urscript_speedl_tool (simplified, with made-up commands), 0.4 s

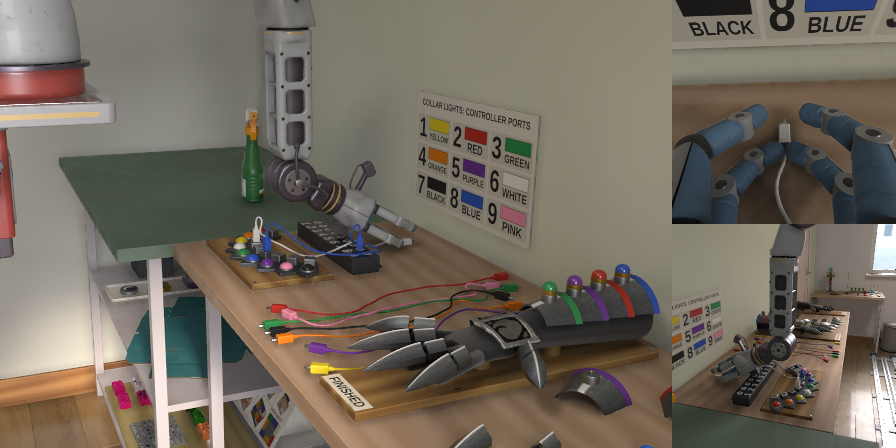R 126 425 1501, 80 48 35, 40 0 -92, 26, tips 18 -21 147, 18 21 147, -18 8 145, -18 -8 145. Base. Camera 451, 0 26 96, 100 -1 0

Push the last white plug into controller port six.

speedl(in_tool([0.065, 0.002, -0.050, 0.01, -0.09, 0.03]), a=5)
rq_move(203)
set_thumb([0.000, 0.000, 0.000])
set_index([0.000, 0.000, 0.000])
set_middle([0.000, 0.000, 0.000])
set_ring([0.000, 0.000, 0.000])
set_base([0.000, 0.000, 0.000])
